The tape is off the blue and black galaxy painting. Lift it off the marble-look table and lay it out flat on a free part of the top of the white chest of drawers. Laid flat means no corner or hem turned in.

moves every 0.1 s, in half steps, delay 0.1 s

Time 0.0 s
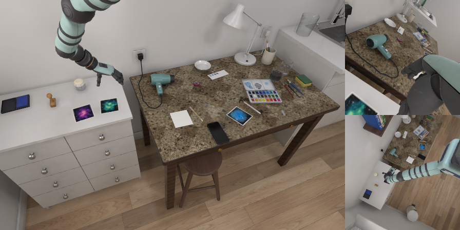C547 R418683473500600500593500536096t515488623i526605624m505606625r484606622l460602603e426570425

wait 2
Rr501490501l500498501
Rr504458494l505476507
Rr505437467l511447495
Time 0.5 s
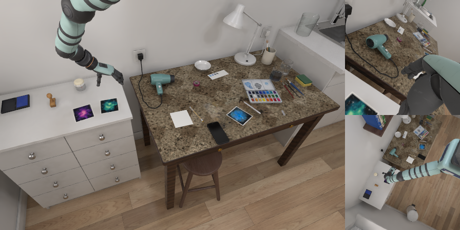C547 R418683473500600500593500536096t515488623i526605624m505606625r485600623l461600604e426570425

Rr504449447l512440467
Rr501477457l507461453
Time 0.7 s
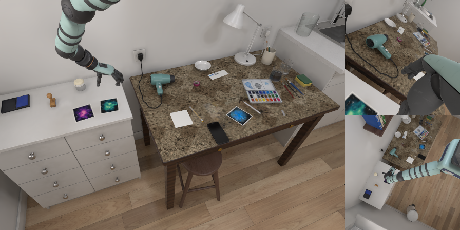C547 R418683473500600500593500536096t515488623i526605624m505606625r489550603l469561606e426570425

Rr500496479l502489466
Rr500499493l499501485
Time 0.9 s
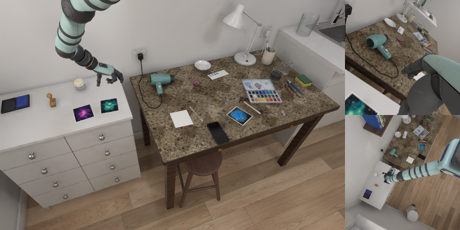C547 R418683473500600500593500536096t515488623i526605624m505606625r489540572l473536570e426570425

Rr500500495l500501494
R506502486499504496500t500503501i500497501m500496500r500501496
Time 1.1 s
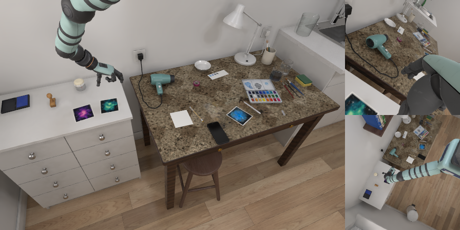C547 R418683473500600500593500536096t515488623i526605624m505606625r489539569l473538563e426570425

R513504464496512493500t500507501i499493501m500493500
R522508439493520490500t500510501i499490501m500490500
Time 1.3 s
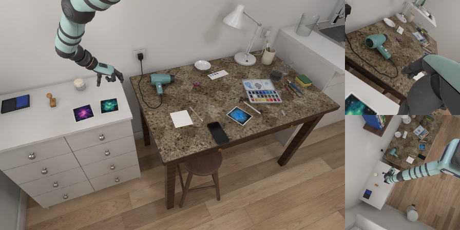C547 R419683471502600499594498534096t515489623i526604625m505604625r489540566l473537560e426571423

R527510420492526486500t500511501i499490500m500489500
R533514409489528483500t500510500i499490500m500489500
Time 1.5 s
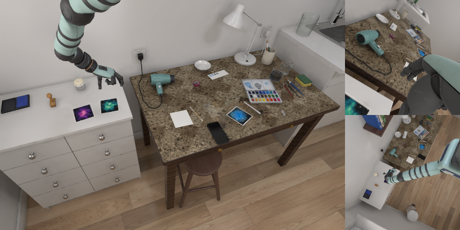C547 R422684464506600496597495525085t515496624i525596626m505598625r489540566l473537560e425572421

R533514406487530482500t500511500i499490500m500489500
R533510409487530482500t500511500i499490500m500489500
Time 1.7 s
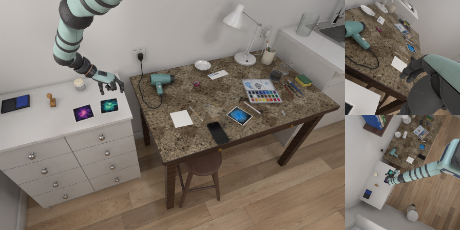C547 R426685453512599491598489515073t515503625i524590626m505591625r489540566l473537560e425574418

R536508409485528481500t500511500i499490500m500489500
R537504411484526480500t500501500i500501500m500499500
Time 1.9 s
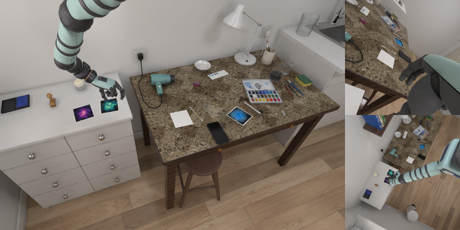C547 R430686443518597485598483504059t515509625i524584626m505584625r489540566l473537560e425574417

R542500410485524478500t500511499i500496499m500495499r500500499l500500498
R547494410484520477500t500499500i500498500m500498500r500499500l500500499
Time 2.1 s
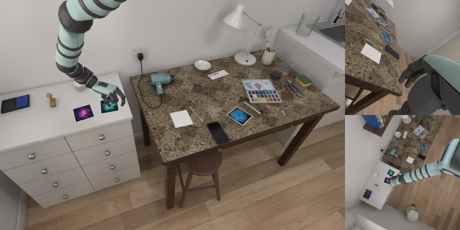C547 R433687435522595479597477498053t515513625i524581626m505580625r489540566l473537560e425575417

R550490413485516475500t500503500i500495500m500495500r500500501
R556490416488512475500t500504500i500497500m500498500r500500501
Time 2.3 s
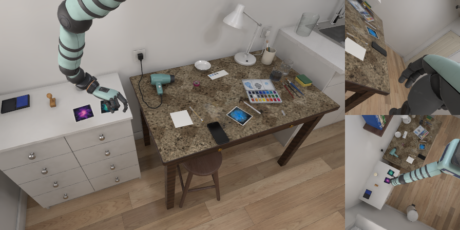C547 R438686424529592472594468492048t515516624i523580625m505579625r489540566l473537559e424574417

R563490418492508477500t501520497i499491499m500492498r500501498l500501499
R570492422497502479500t499500500i500498500m500499500r500500499l500500501
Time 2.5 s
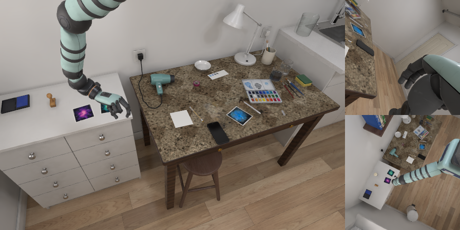C547 R445685415536587467590459489047t515516624i523578626m505577625r489540567l473537559e424574416

R574494426501498483500t500496500l500500501
R579498432502494487500r500500501
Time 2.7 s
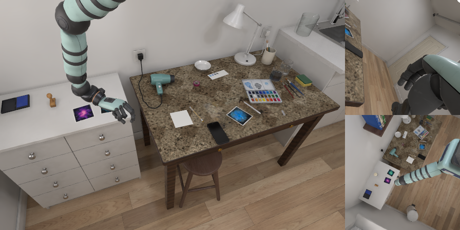C547 R455684404544583467586450489035t515523624i523574625m505574624r489540565l473538559e422574412

R582500438506490492500r500500501
R590500444509486495500i500501500
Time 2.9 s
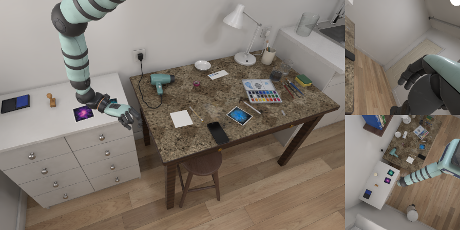C547 R464683397549582469584446491043t515518624i523576625m505576625r489540566l473537560e421574407

R595500453511484498500
R598498461511482503500
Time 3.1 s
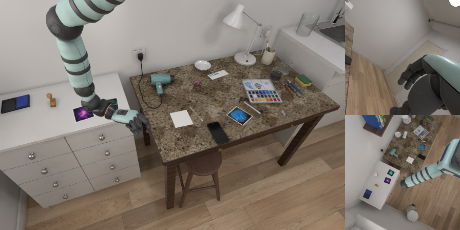C547 R474684391552582476584445494043t515518624i523576626m505576625r489540566l473537560e419575401

R600494470511478506500
R603492481511476509500
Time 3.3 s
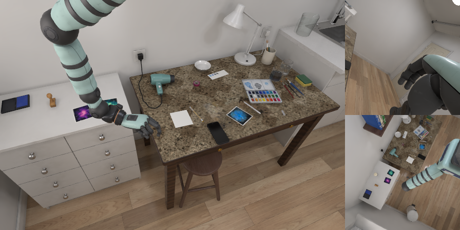C547 R483684388552583481584447496043t515518624i523576625m505576625r489540566l473537560e418575398

R605490490511476512500
R605486501508478514500
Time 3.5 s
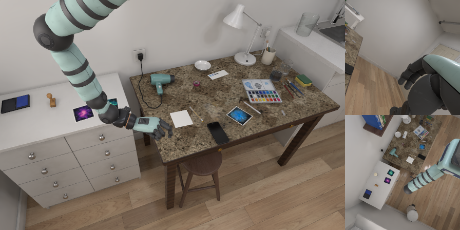C547 R497683386550586492587450503043t515518624i523576625m505576625r489540566l473537560e418576385

R604484513506478516500
R604484524505480514500
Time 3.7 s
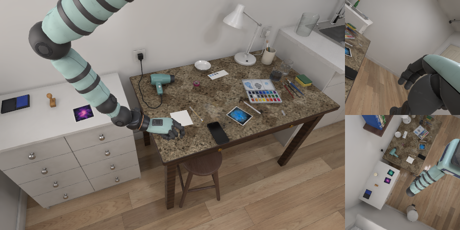C547 R509681387545589499589455509043t515518624i523576625m505576625r489540566l473537560e420578377

R601484529502482514500
R599484536502482514500
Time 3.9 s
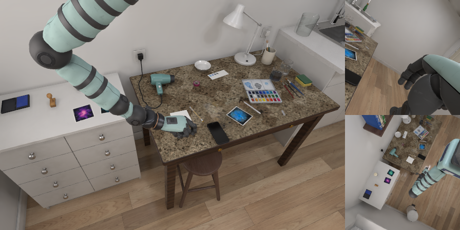C547 R520679390540592503590460516044t515518624i523576625m505576625r489540566l473537560e423582372

R596484539502484514500
R593482545501486513500
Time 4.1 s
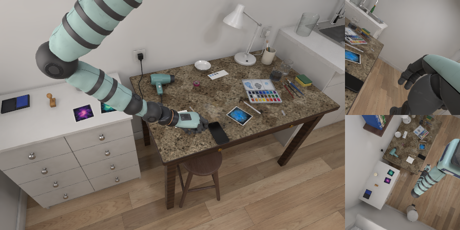C547 R531678394534594507591465522044t515518624i523576625m505576625r489540566l473537560e429588367

R590482550500488511500
R591482552500488511500e573558484
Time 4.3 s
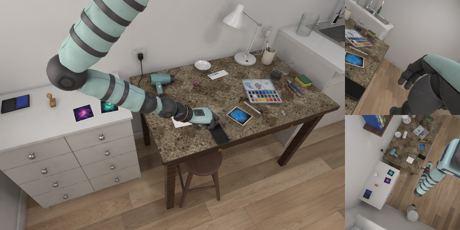C547 R541676400529595509592469526044t515518624i523576625m505576625r489540566l473537560e436594366

R593480559500488508500
R591478560500488508500
